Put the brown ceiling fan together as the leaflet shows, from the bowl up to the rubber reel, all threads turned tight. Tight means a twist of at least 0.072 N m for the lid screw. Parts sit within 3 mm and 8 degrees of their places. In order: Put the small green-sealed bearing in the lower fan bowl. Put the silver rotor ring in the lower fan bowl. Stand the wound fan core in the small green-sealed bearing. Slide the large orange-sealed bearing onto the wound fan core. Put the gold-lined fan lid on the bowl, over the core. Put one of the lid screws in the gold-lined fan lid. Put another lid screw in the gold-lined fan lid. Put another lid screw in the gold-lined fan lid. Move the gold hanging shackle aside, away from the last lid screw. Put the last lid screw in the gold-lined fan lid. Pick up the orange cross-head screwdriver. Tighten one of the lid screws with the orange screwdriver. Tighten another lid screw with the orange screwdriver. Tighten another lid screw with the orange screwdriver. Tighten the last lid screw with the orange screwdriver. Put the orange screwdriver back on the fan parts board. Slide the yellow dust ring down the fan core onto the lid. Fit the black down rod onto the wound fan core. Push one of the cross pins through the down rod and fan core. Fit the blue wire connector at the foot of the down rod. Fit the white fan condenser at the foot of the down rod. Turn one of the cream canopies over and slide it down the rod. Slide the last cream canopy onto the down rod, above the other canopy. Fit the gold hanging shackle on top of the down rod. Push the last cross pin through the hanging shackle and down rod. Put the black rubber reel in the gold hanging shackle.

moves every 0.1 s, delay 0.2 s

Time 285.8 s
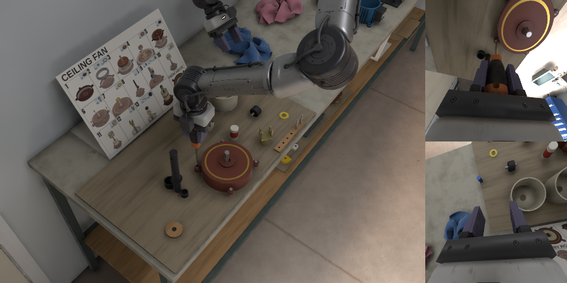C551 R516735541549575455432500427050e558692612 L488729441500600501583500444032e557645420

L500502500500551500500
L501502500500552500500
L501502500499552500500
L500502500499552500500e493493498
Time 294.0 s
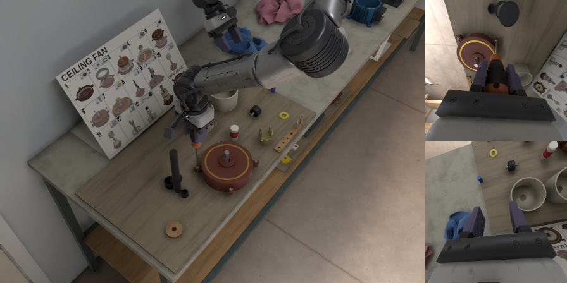C551 R516735541549575455432500427050e558692612 L488730441500600500430500572032e547633416

hold
L501502500499502500500
L501502500499508500500
L500502500499514500500
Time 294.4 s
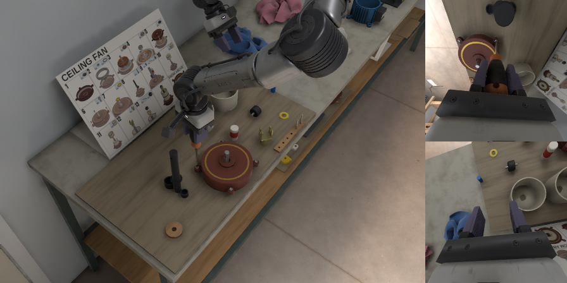C551 R516735541549575455432500427050e558692612 L488730441500600500433500574032e547633416

L500502499500516500500
L501502499500516500500
L501502500499511500500
L501502500499505500500
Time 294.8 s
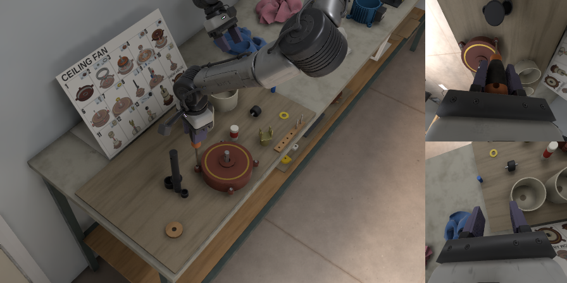C551 R516735541549575455432500427050e558692612 L488730441500600500445500583032e547633416

hold
hold
L500501500499498500500e498498500
L500500500499494500500e497498500
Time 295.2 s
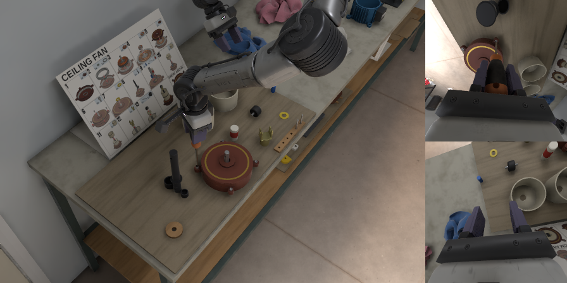C551 R516735541549575455432500427050e558692612 L488730441500600500452500588032e547632416

L500498499500495500500
L501496499
hold
hold
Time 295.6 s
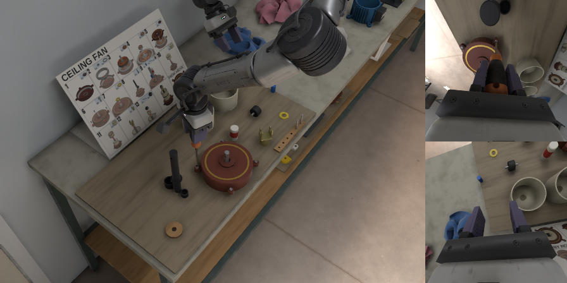C551 R516735541549575455432500427050e558692612 L488730441500600499448500585032e546632416

hold
L500494501500496500500
L500488501500490500500
L501486502500477500500
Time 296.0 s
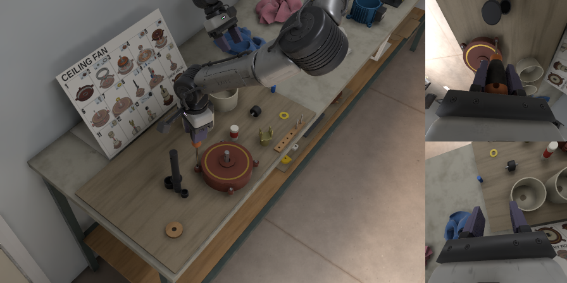C551 R516735541549575455432500427050e558692612 L488729441500600500447500585032e547631416

L503486504500463500500
L505487505500455500500
L505489506500452500500
L505491507500451500500
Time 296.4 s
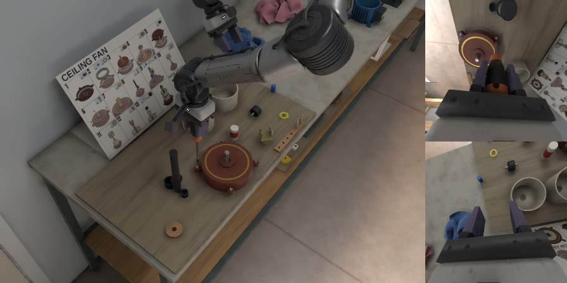C551 R516735541549574455432500427050e558692612 L489723442500600500421500562032e550630415

L506494508500450501500e507501499
L507497509500450501500e506501499
L508499511501451500500
L509500511501451500500
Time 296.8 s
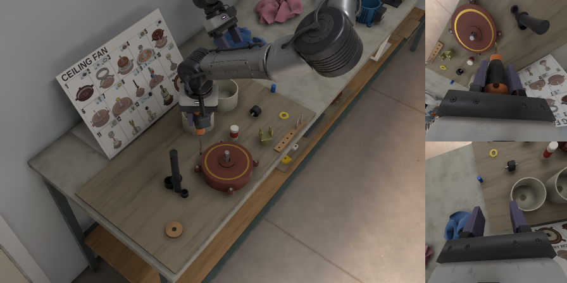C551 R516735541549574455432500427050e558692612 L491719445500600499400500501032e554630414

L509500511500450500500
L508500511500450500500
L508500511500451500500
L509500511500451500500
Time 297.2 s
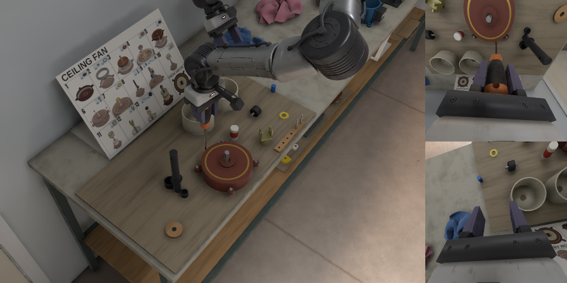C551 R516735541549575455432500427050e558692612 L494719449499600500426499432032e557633414

L509500511501450500500e506505501
L508500511501450500500
L508500511500451500500
L509500511500451500500
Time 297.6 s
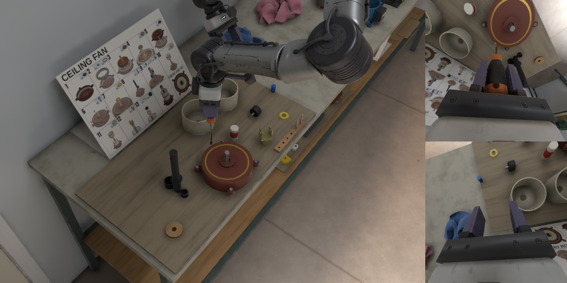C551 R516735541549575455432500427050e558692612 L499719455500600500503500400032e560636415

L509500511500450500500
L509501511500450500500
L508502511500451500500e506508503
L507504509500450500500e506508504
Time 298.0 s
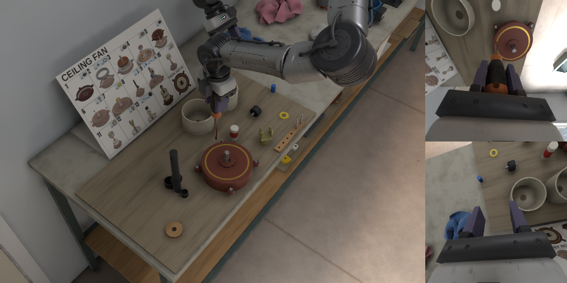C551 R516735541549574455432500427050e558692612 L502719460500600500571500430032e564640416

L506507508500451500500e507511505
L506510507500454500500e507513506
L504510506500458500500e507512506
L503509504500470501500
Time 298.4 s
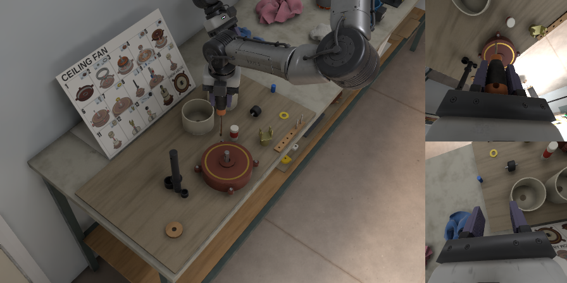C551 R516735541549574455432500427050e558692612 L505720463500600500599500488032e566644418

L502510502500483500500
L501508501500492500500
L499505500
L499503500
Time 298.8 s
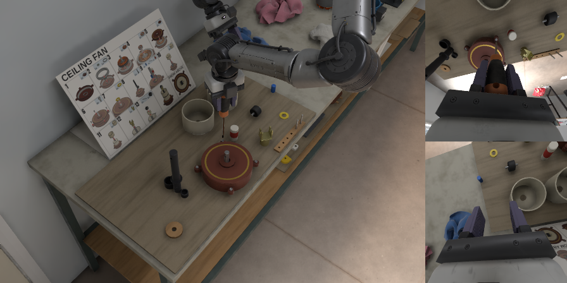C551 R516735541549575455432500427050e558692612 L507725466500600500591500541032e569649421

L500501500
hold
hold
hold
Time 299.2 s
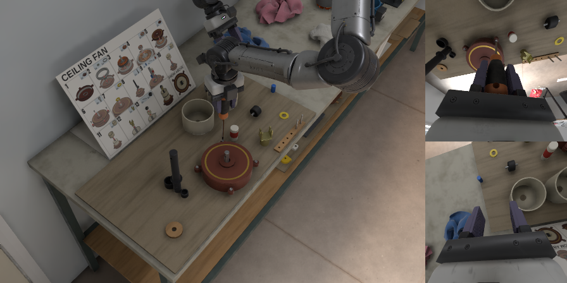C551 R516735541549575455432500427050e558692612 L507727466500600500590500544032e569650421

L501501500
L501502499
L501502499
L500502499
L500503500
